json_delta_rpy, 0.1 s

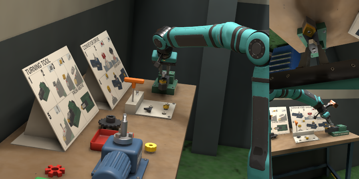R 596 -487 113, 8 -55 -83, 99 14 0, 22. Camera 85 1523 643, 30 -91 -29, -94 -33 7

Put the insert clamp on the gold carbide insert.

{"arm": {"position": {"x": -0.1, "y": -0.2, "z": -2.8}, "grip": 0.00}}
